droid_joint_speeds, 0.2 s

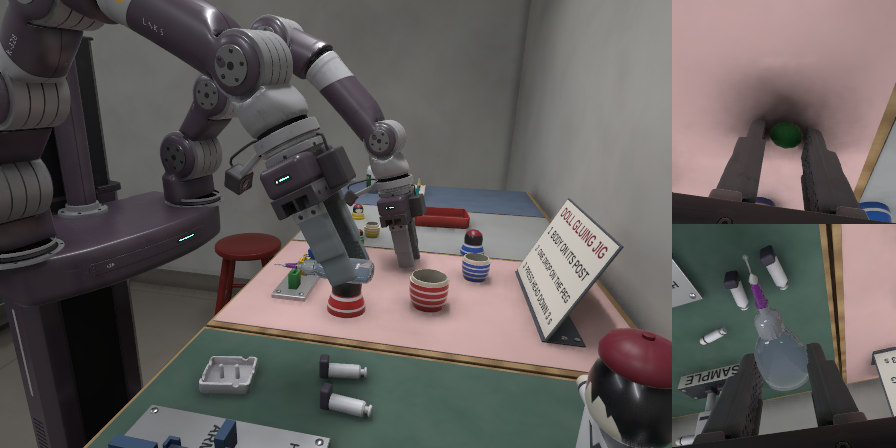R joints -5 31 -1 86 4 36 -7, 613 -134 144, 46 8 -89, -16 99 0, 38. L joints 4 36 6 92 1 31 0, 563 227 17, 26 1 -97, -8 100 -1, 32. Torso joints 553. Base. Camera 807 -525 324, -45 84 -30, 88 47 1

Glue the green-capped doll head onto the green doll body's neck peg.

[0.00, 0.01, 0.00, -0.01, 0.00, 0.00, 0.00, 0.61, -0.01, -0.34, 0.23, 0.49, -0.07, -0.94, 0.09, 0.66, 0.000, 0.000, 0.000, 0.00]
